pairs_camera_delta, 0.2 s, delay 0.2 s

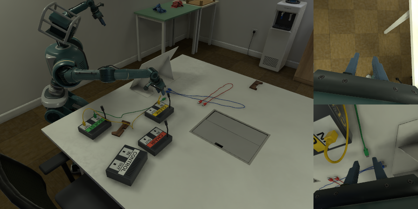R 31 -86 1625, 29 55 78, -72 -42 56, 35. L -474 -718 2036, 35 59 73, 56 49 -67, 35. Base. Camera 983, 0 -80 -60

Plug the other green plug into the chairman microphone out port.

R: position x=+13 y=+24 z=+37
